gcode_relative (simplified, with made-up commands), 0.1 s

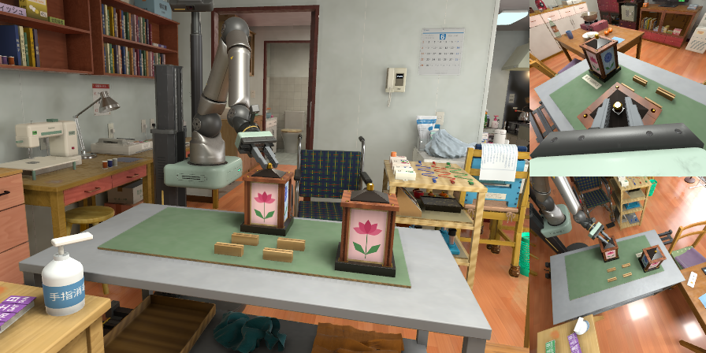R 403 -440 196, 59 -60 -53, -71 -70 0, 26. Base. Camera 660 -1552 395, -23 95 -20, 97 24 2

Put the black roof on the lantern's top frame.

G91 G1 X0.0 Y0.0 Z0.0 A0.0 B0.0 C0.0 S34.1
